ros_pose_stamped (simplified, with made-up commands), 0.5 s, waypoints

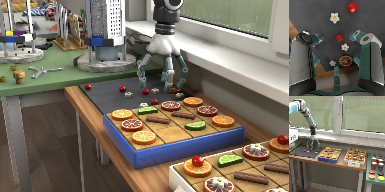R 684 4 50, -12 -3 -99, 97 22 -13, 109, tips 0 -63 147, 60 -19 147, 37 51 147, -37 51 147, -60 -19 147. Base. Camera 212 -940 400, 38 85 -35, 91 -41 -1
pose: {position: {x: 0.6845, y: 0.0038, z: 0.0504}, orientation: {x: -0.623, y: -0.780, z: 0.050, w: 0.039}}
gripper: {position: 0.1094}
thumb: {thumb_x: 0.0000, thumb_y: -0.0628, thumb_z: 0.1467}
index: {index_x: 0.0595, index_y: -0.0193, index_z: 0.1467}
middle: {middle_x: 0.0370, middle_y: 0.0506, middle_z: 0.1466}
ring: {ring_x: -0.0370, ring_y: 0.0505, ring_z: 0.1467}
little: {little_x: -0.0595, little_y: -0.0190, little_z: 0.1466}
base: {forward: 0.0000, left: 0.0000, turn_left: 0.000}

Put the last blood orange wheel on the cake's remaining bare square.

pose: {position: {x: 0.6924, y: 0.0042, z: 0.0278}, orientation: {x: -0.623, y: -0.780, z: 0.050, w: 0.039}}
gripper: {position: 0.0990}
thumb: {thumb_x: 0.0000, thumb_y: -0.0578, thumb_z: 0.1467}
index: {index_x: 0.0545, index_y: -0.0182, index_z: 0.1467}
middle: {middle_x: 0.0340, middle_y: 0.0466, middle_z: 0.1466}
ring: {ring_x: -0.0340, ring_y: 0.0465, ring_z: 0.1467}
little: {little_x: -0.0545, little_y: -0.0180, little_z: 0.1466}
base: {forward: 0.0000, left: 0.0002, turn_left: 0.000}
